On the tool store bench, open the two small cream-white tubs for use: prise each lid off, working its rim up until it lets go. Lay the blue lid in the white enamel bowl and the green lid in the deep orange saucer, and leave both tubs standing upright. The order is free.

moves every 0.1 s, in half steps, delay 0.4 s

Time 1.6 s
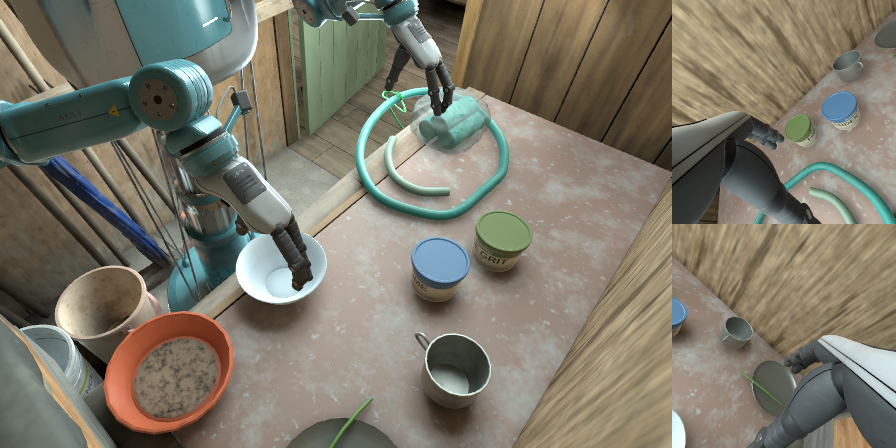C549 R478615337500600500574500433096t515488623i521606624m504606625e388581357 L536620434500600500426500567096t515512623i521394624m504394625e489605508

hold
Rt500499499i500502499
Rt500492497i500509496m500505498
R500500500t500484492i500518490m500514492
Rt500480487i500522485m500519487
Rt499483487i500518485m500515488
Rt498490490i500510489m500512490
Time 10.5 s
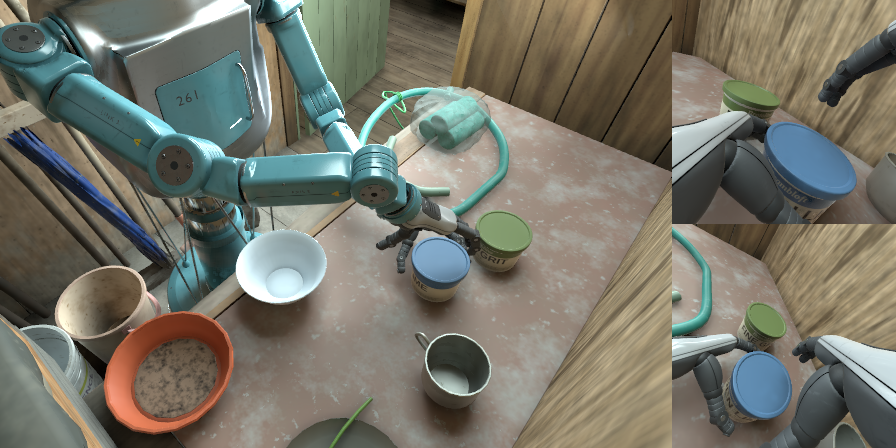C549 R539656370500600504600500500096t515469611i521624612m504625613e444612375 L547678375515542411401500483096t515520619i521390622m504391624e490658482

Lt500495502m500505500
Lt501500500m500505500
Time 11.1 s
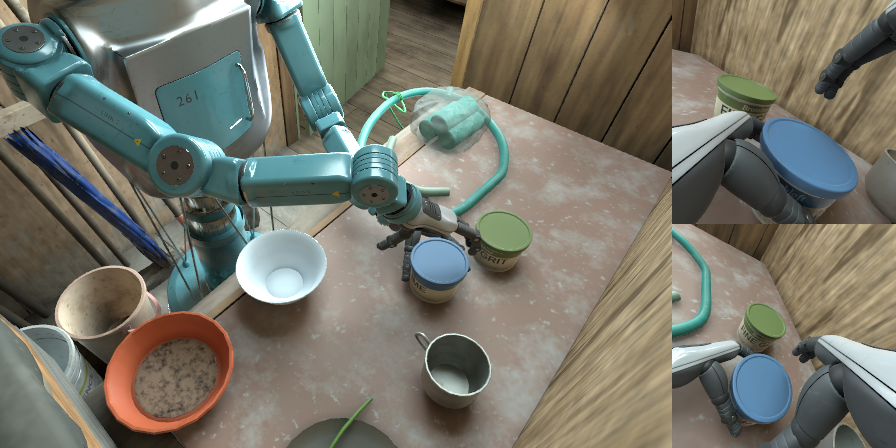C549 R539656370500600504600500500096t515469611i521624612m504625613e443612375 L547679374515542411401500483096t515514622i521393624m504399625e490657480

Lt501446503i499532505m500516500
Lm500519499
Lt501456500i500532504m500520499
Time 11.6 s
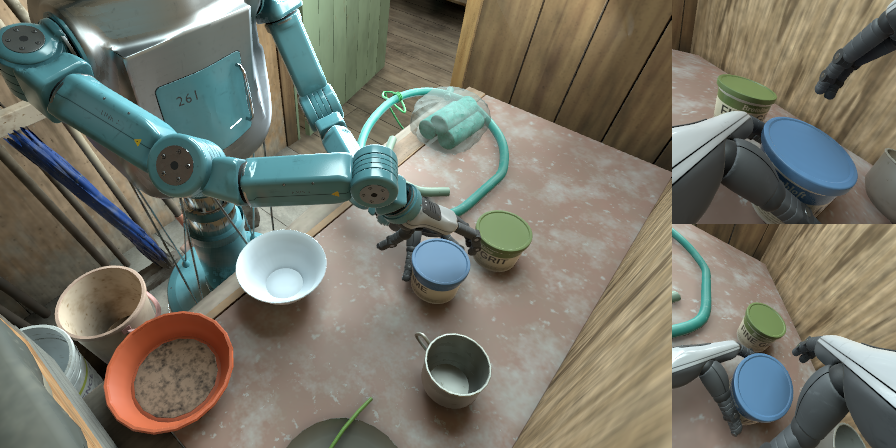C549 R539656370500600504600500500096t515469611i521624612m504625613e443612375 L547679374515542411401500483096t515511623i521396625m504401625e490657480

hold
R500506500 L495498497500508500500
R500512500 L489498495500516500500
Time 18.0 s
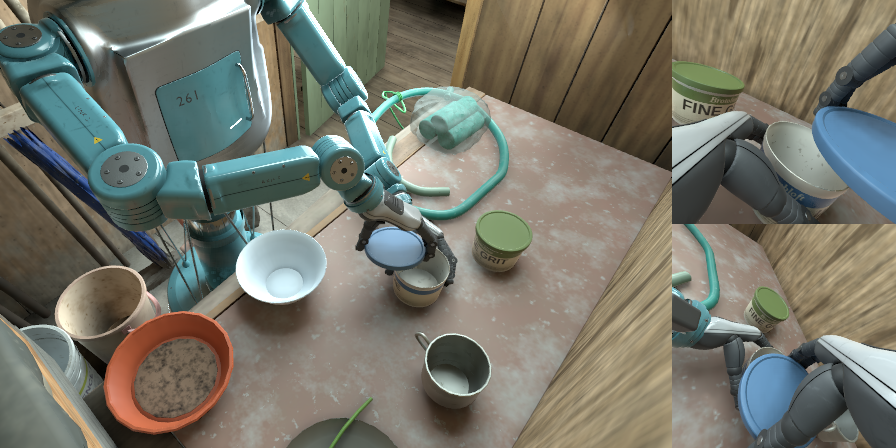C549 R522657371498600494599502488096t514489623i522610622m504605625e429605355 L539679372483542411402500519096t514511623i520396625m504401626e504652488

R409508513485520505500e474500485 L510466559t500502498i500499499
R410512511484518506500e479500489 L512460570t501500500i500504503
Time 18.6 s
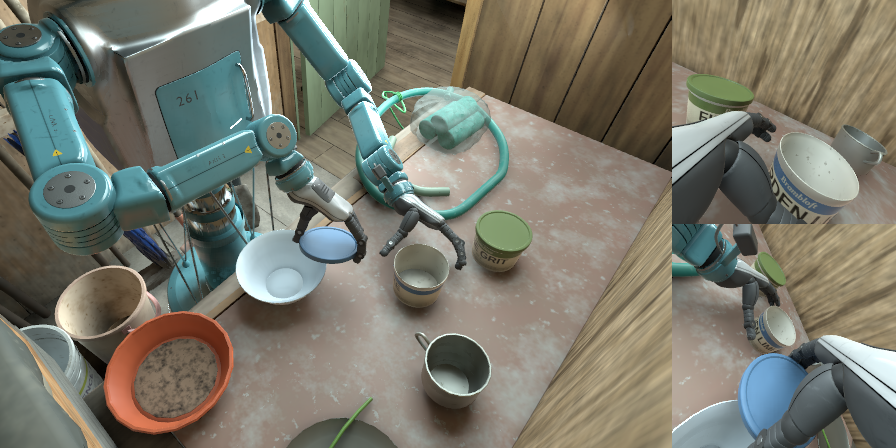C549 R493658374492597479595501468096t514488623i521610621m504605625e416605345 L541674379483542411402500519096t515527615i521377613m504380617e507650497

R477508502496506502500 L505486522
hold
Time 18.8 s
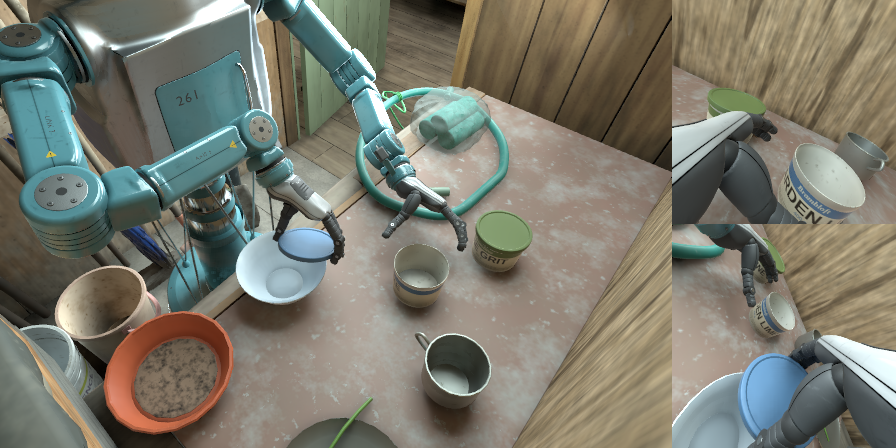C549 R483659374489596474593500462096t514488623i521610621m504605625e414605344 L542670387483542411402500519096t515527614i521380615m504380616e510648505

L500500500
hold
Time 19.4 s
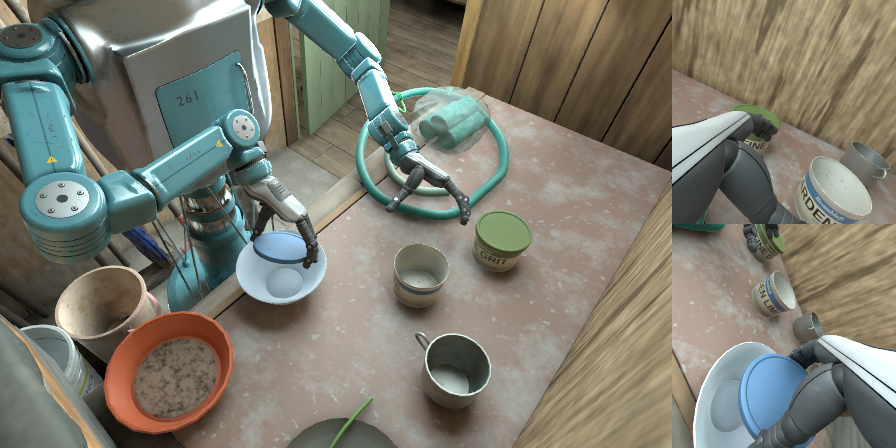C549 R474662375485594469590500455096t514488623i521610621m504605625e412607344 L544664396483542411402500519096t515527614i521380615m504379616e513643514

R499528502500498500500 L554474561500490500500
R497530501t502534504i497482505 L565482558500488500500
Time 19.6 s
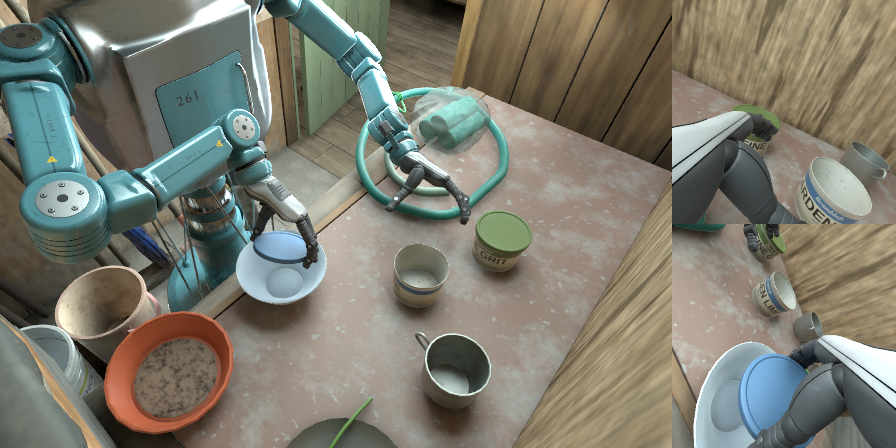C549 R474662375485594469590500455096t514488623i521610621m504605625e413607344 L544664396483542411402500519096t515527614i521380615m504379616e513643515

R498526499 L576494551500486500500
R500520500 L583504544500486500500
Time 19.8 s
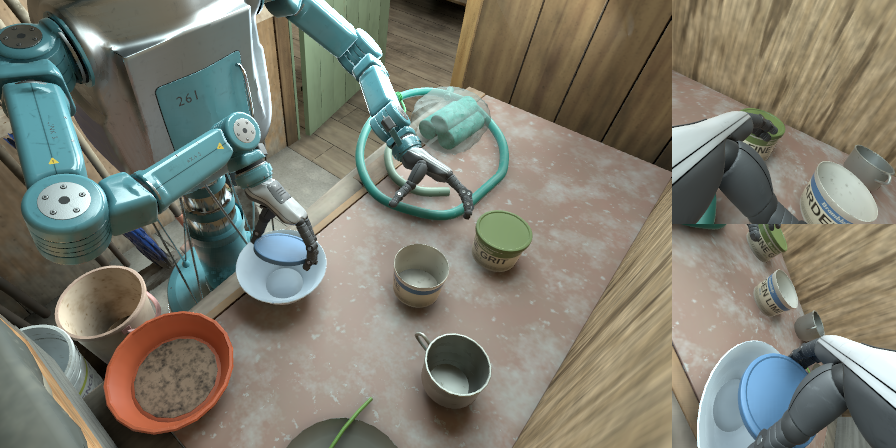C549 R474664375485594469590500455096t514488623i521610621m504605625e412608344 L547662400484542411401500517096t515527614i521380615m504379616e514641518

R500518500 L584510535500486500500e513482501
R498514499 L577522509500488500500e513498475
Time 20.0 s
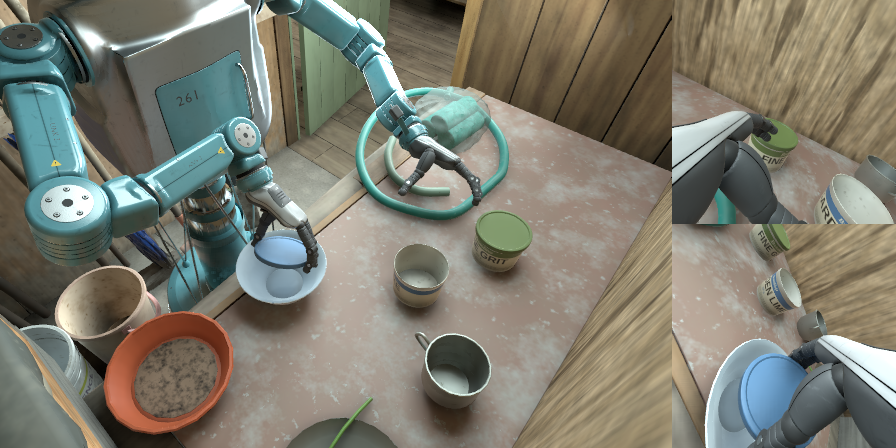C549 R474667375485594469590500456096t514488623i521610621m504605625e412610345 L552659406488542410401500514096t515527614i521380615m504379616e515638523

R498510499 L565534484500490500500
R500508500 L546538470500492500500
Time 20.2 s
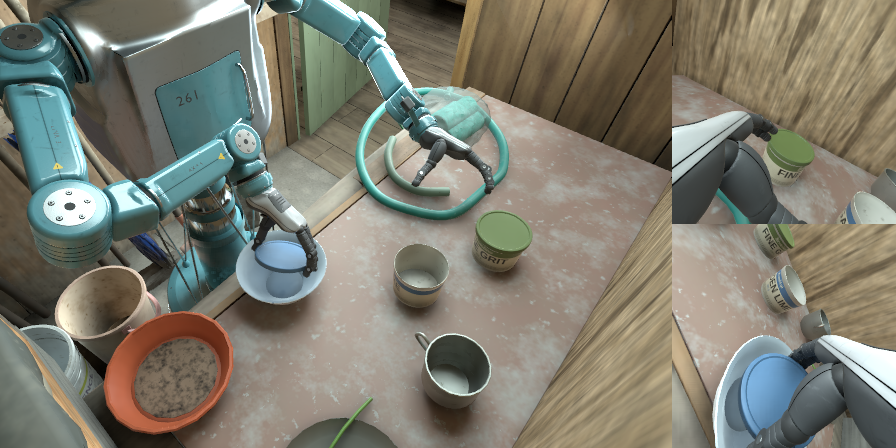C549 R473669375485594469590500456096t515489623i521611621m504605625e412611345 L560658412492542410400500509096t515527614i521380615m504379616e516635526

L531530470501492498500
R499504502 L515518481
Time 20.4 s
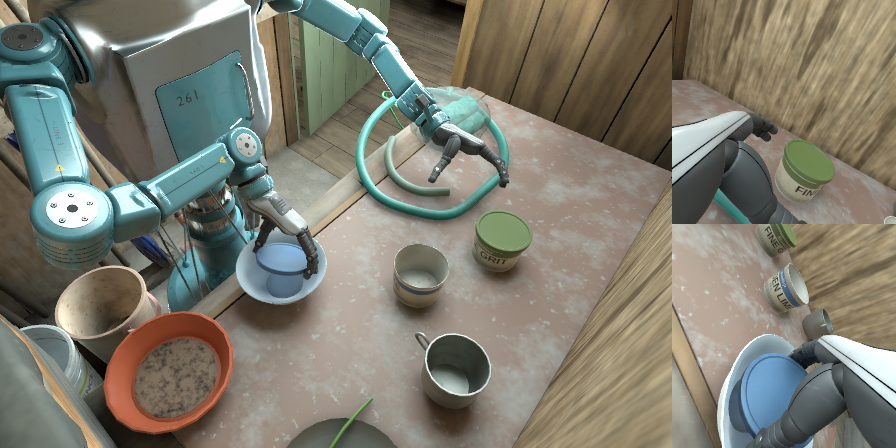C549 R473671375485594469590500456096t516489623i521611621m504605625e412613345 L569659416496542409400500504096t515527614i521380615m504379616e518633526

hold
hold
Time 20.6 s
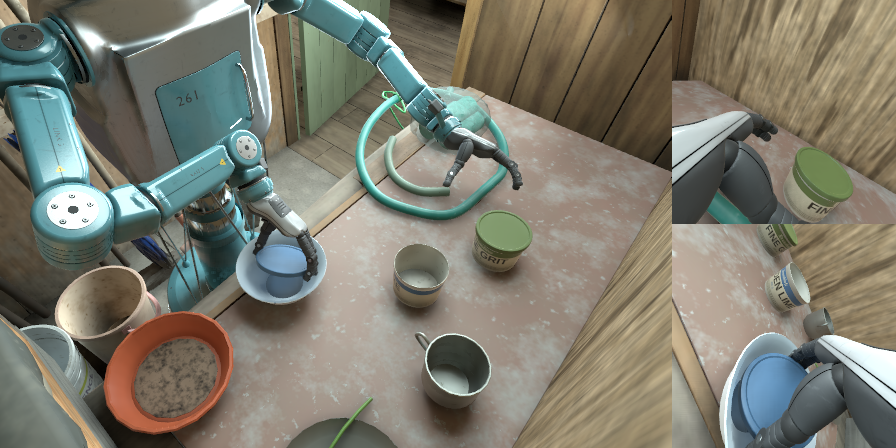C549 R473672375485594469590500456096t515489623i521611621m504605625e411613345 L577663415500542409400500500096t515527614i521380615m504379616e519635522

Rt500533503m503485501 L500500500
Rt500524504i499486504m502488501 L502502497t500497502i500502502m500503502
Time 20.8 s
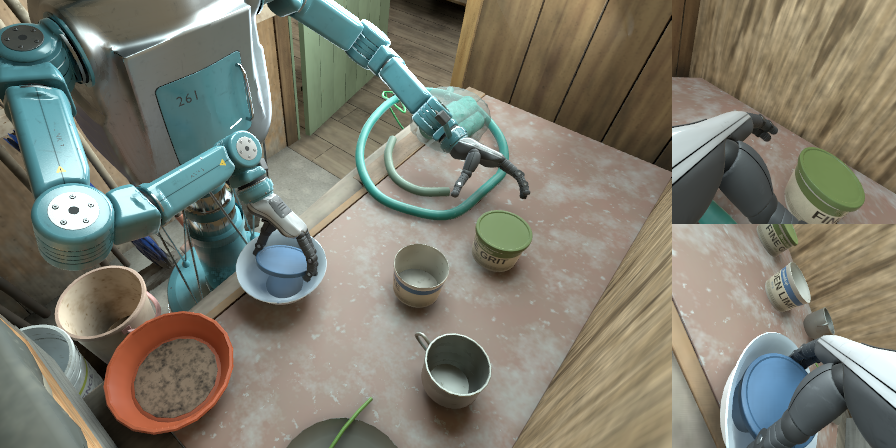C549 R473672375485594469590500456096t515489623i520611621m503605625e411613345 L580666411502542409400500498096t515527614i521380615m504379616e518637516

R500502500t500508502i500495502m501496501 L503512481t500495503i500504503m500505503
Rt500499500i500501500m500501500 L502524461i500505504m500505504
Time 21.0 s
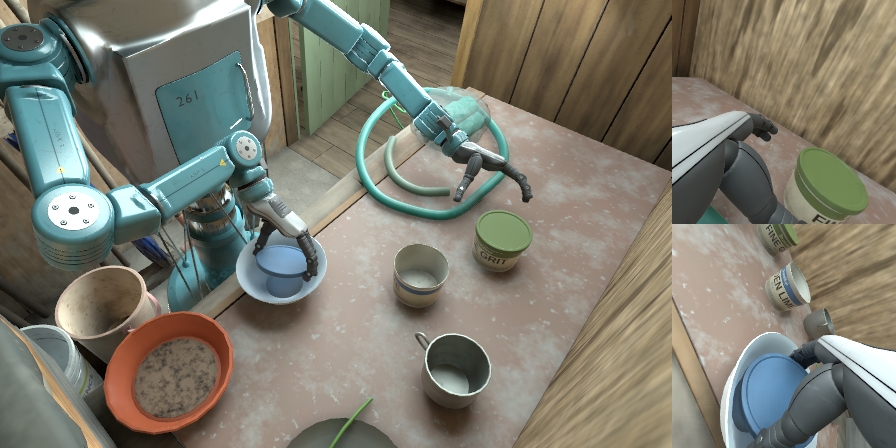C549 R473672375485594469590500456096t515489623i520611621m503605625e411613345 L581667411503542409400500497096t515527614i521380615m504379616e518638515

R500500500t501499500i500502499m500501499 L501532443t500497502i500506504m500504504
R502500501t501499500i500503499m500502499 L502536437t500498501i500506504m500504503
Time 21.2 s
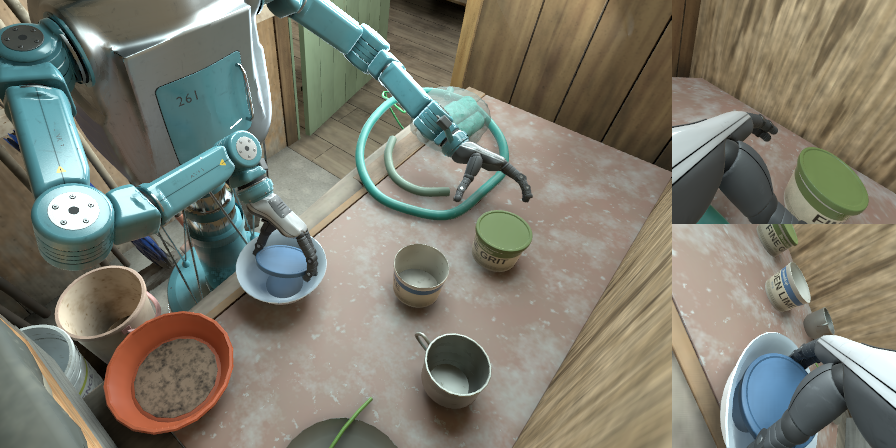C549 R473672375485594469590500456096t514489623i520611621m503605625e411613345 L581667410503542409400500497096t515527615i521380615m504380616e518638515

R503498499t502498500i500504498m500502499 L503534443t500498501i500507504m500506503
R503496499t502495498i500507495m500505496 L503530452t500497501i500507503m500506503
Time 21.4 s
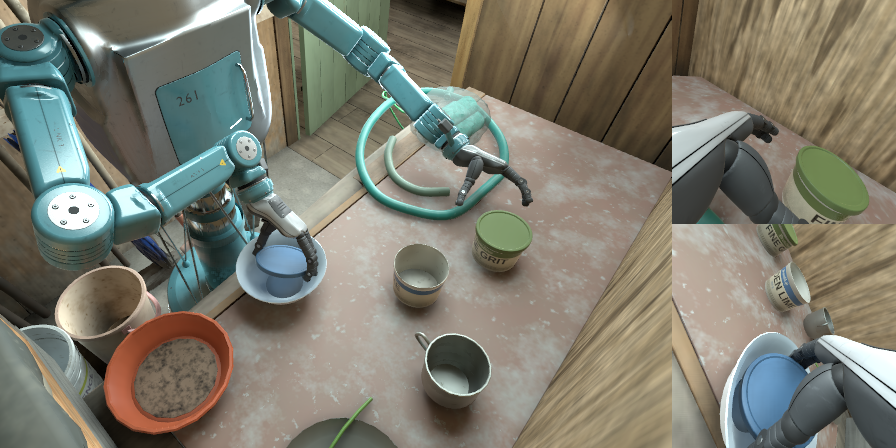C549 R473672375485594469590499456096t514488623i521611621m503606626e411613345 L581669408503542409400500497096t515524617i521383617m504383619e518639513

R503494499t502487493i500514490m501511493 L502522463t500497502i500507503m500506503
R503490499t504481488i501521483m501515490 L500516474t500497502i500505502m500505502
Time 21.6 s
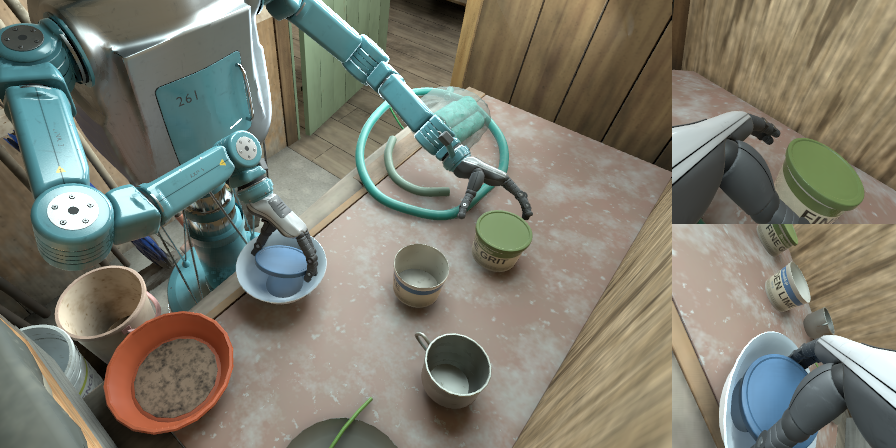C549 R473672375485594469590500456096t513487622i521611621m503607625e411613345 L581672402503542409400500497096t515522618i521386620m504385621e517641506

R503486499t502477483i501522481m501513491 Lt500497502m500505501
R502484501t499477482i502522481m500507495 Lt500495503i500498499m500505500
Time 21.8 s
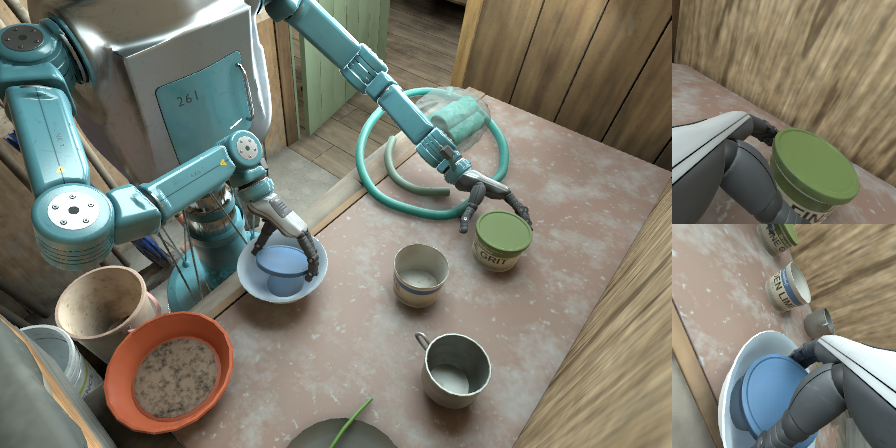C549 R474672375485594469590500456096t513486622i520612621m503609624e412613345 L582676396503542409400500497096t515520618i521390622m504389623e516643498

R502472501502500501500t499488488i502510491e505480496 Lt500495503m500505500
R508458505502498501500t498502502i500497505e509472497 Lt500494502m500505500
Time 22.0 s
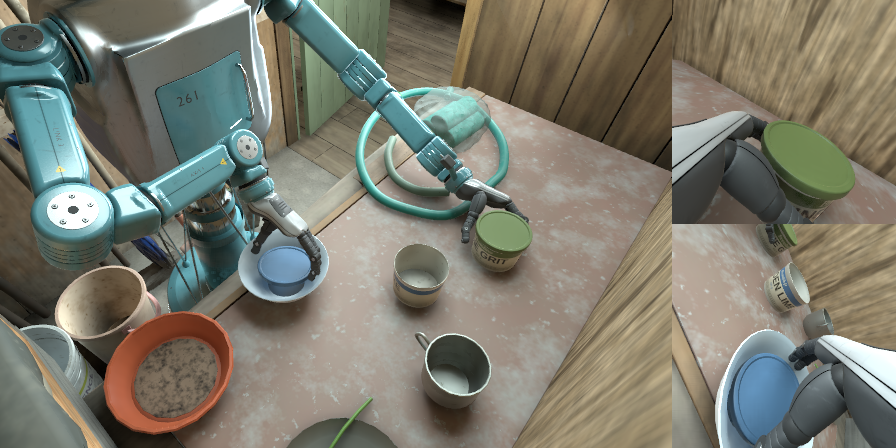C549 R474671375485594469590500456096t514483621i520615617m503615620e412613345 L582678392503542409400500497096t515519619i521394624m504392625e515643493

R529452514506494499500t498506505i500491510e518472502 L500500500t500494502m500506500
R551456524508490498500t500505505i500490510 L500500500499500502500t501500500i500499500m500506500
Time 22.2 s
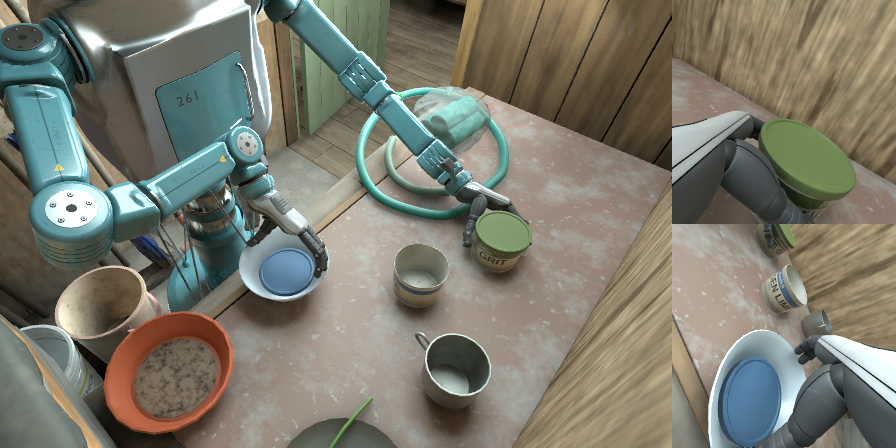C549 R474670375485594469590500456096t516467611i520631604m504624614e412612345 L582679391503542409400500497096t515517621i521395624m504395625e514643491

R568466527511488498500t501503503i500492507 Lt500488503i500503501m500503500
R576478530512486496500 Lt501468504i499515504m500509501
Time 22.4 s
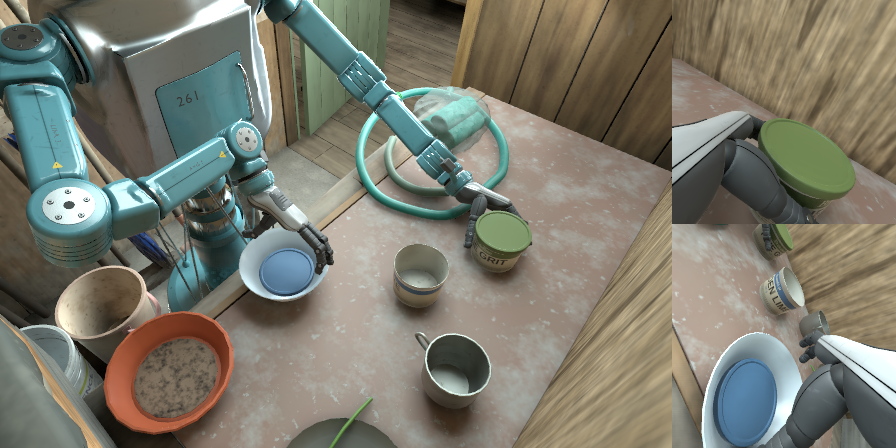C549 R474666375485594470590500456096t515462606i522637599m504625613e412610345 L582679391503542409400500497096t515514622i521393623m505398625e514644491

R580486530512486496500t501501501 Lt502451501i499527504m500515500
R580488530514486497500 Lt502449497i499529503m500521499
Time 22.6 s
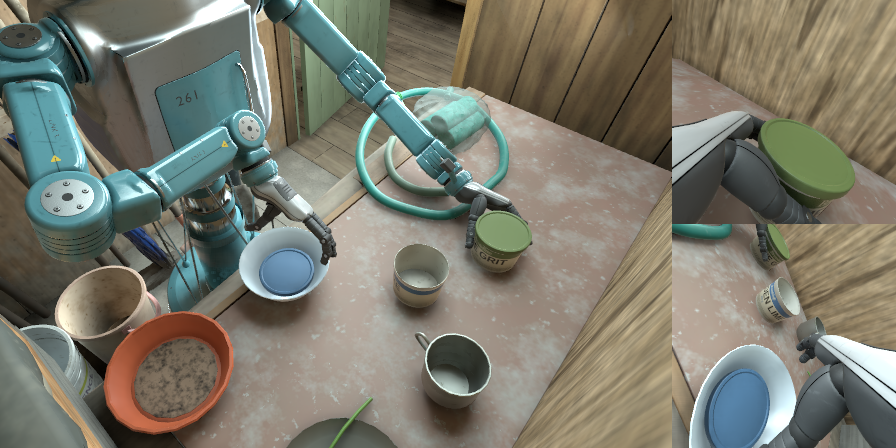C549 R478661377486595472591501459096t514466609i521631606m504625613e414607345 L582679391503542409400500497096t515512623i521392623m505400625e514643490

R576488530514486497500e538492527 Lt502451495i500530504m500524498
R571488527512486496500e534492524
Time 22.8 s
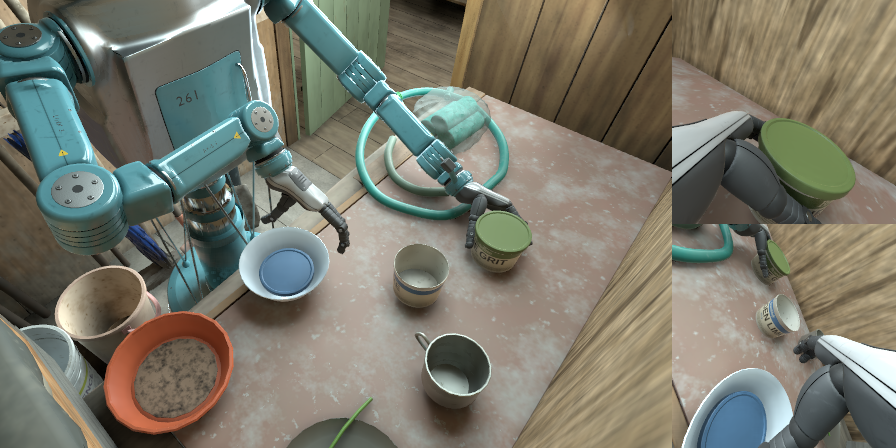C549 R486658380488596475593502463096t515468611i521626610m504625613e418606347 L582679391503542409400500497096t515510624i521394624m505400625e514643491

R557490522510490495500e528498523
R543494518508492495500e520500517 Lm500523499
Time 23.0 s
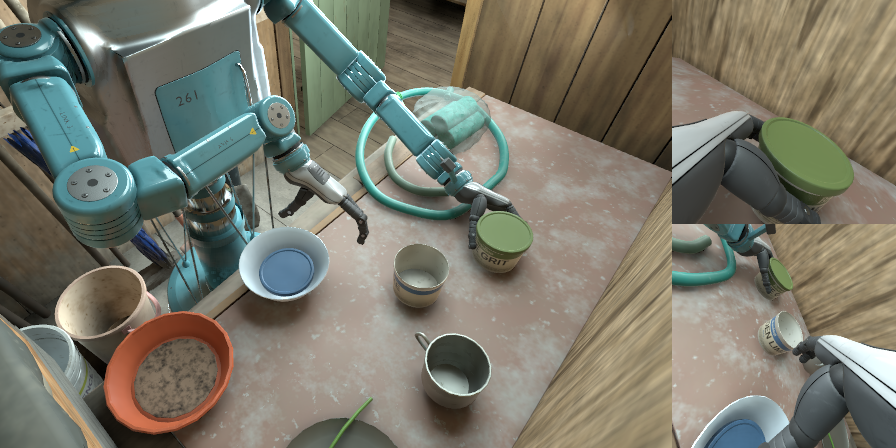C549 R494657384490597479595502468096t515468612i521625611m504625613e422606349 L582679391503542409400500497091t515504625i521397624m505399625e514643491

R523498508
R508500503
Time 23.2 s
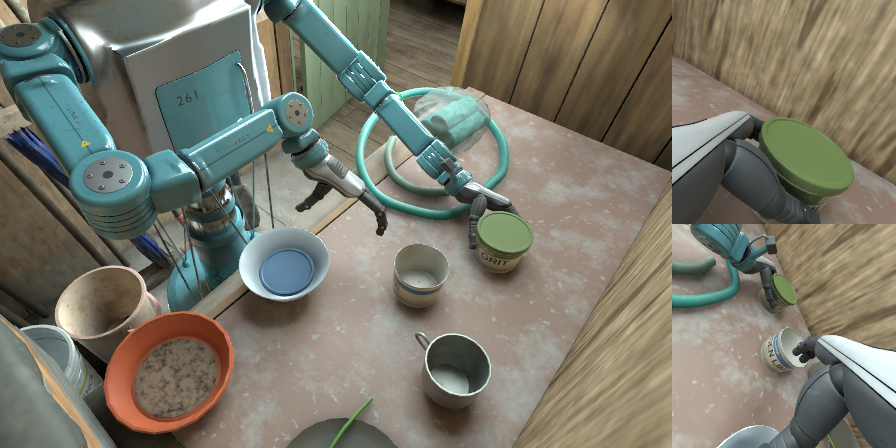C549 R502655387492598483596503473096t515468612i521625612m504625613e426605352 L582679391503542409400500497090t515504625i521398625m505400625e514643490

hold
hold
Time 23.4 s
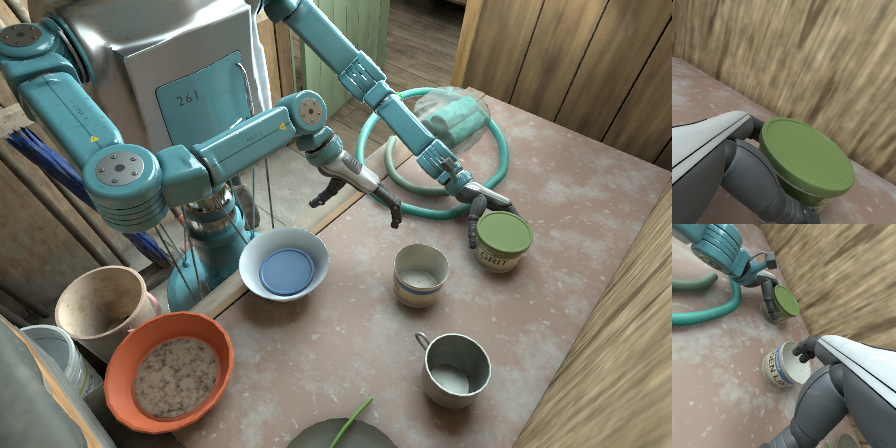C549 R508655389494599486597503477096t515469612i521625612m504625613e430604355 L582679391503542409400500497090t515505624i521398625m505401625e514643491

R516504505503498499500 L477500506502506501500
R533506512506494499500 L451498514502512501500
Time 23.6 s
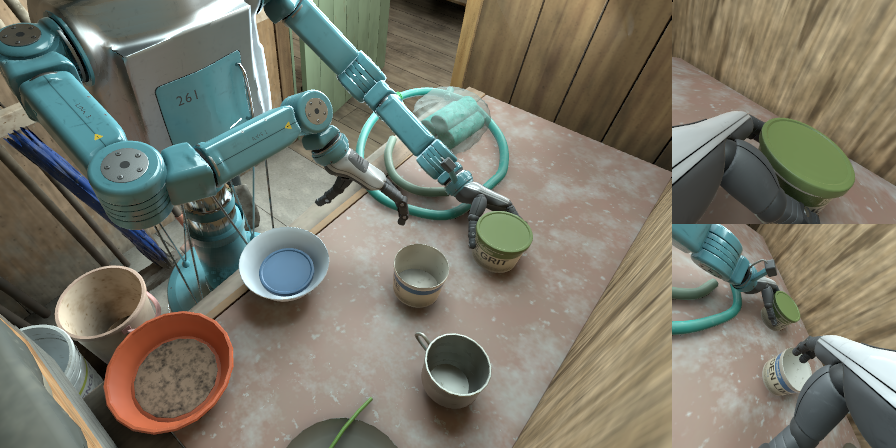C549 R510654390495599487598502478096t515469612i521625612m504625613e431604356 L582679391503542409400500497090t514505624i521399625m505401625e514643490

R551508521508490498500 L434498522500516500500
R561510523509488497500 L428498523500518500500
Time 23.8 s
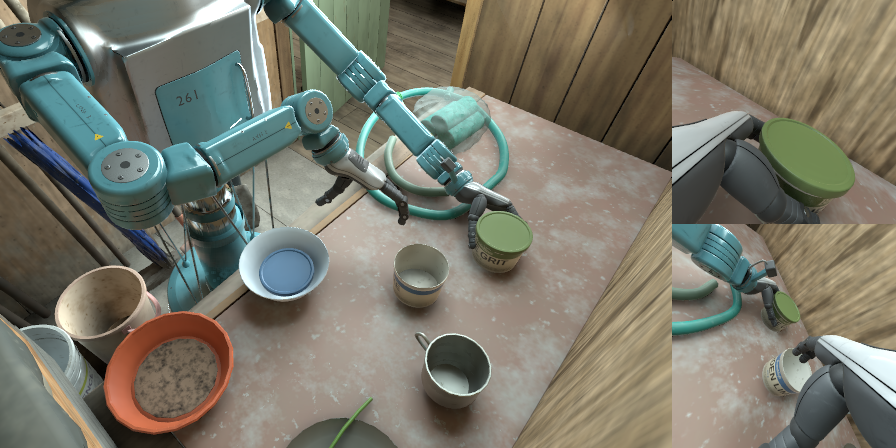C549 R510654390495599487598502478096t515469612i521625612m504625613e431604356 L582679391503542409400500497090t514505624i521399625m505401625e514643490

R568510524512488496500 L426498523500520500500e500498562
R568510524512488496500 L424498522500520500500t504450496i499527504e501494558
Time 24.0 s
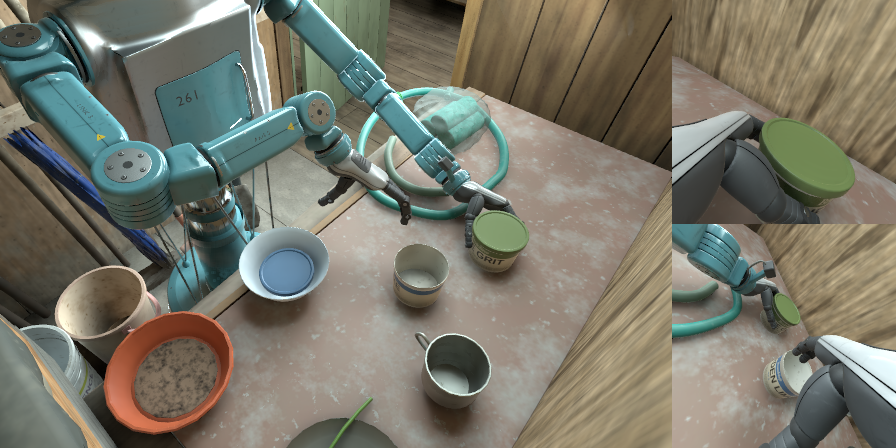C549 R513655391495599488598502479096t515469612i521625612m504625613e432605357 L578679392500542409400499500090t514505624i521399625m505401625e514643492

R563510524509490497500 L424498522500518500500e497494553
R555510521508492495500 L427500522500518500500e496494547
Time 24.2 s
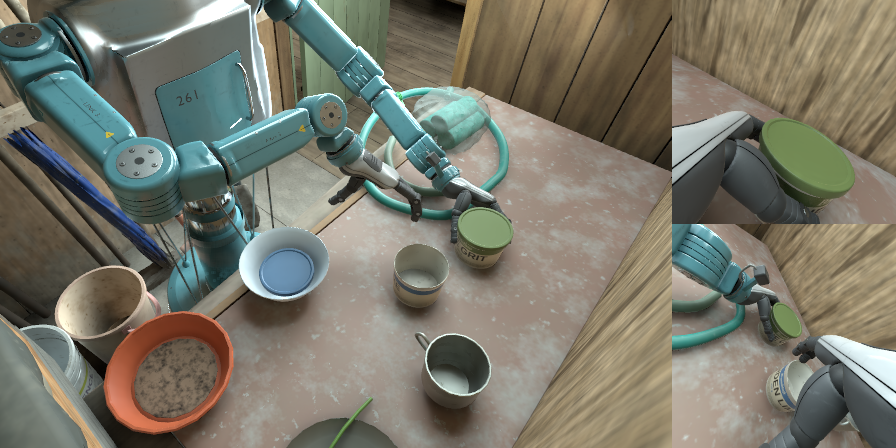C549 R518656393496600491599503483096t515469612i521625612m504625613e434605360 L571678394495542409400499505090t514505624i521399625m505401625e513645499

R546508518508492495500 L435500520500518500500e497494541
R537506512507492497500 L441500517500516500500
